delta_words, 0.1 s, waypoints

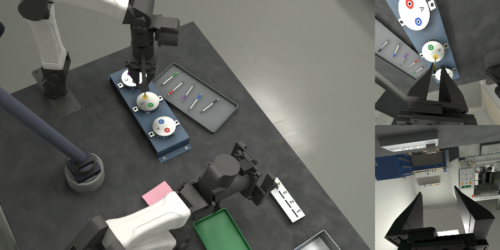R 245 1177 619, 81 25 54, -57 7 82, 75. L -64 1189 893, 1 100 3, -100 1 7, 20. Camera 1306, 4 84 54, 100 -5 0

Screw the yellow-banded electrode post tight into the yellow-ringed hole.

R right 0 L right 8 up 1 away 5 tipnear 1 ccw 28 tipright 1
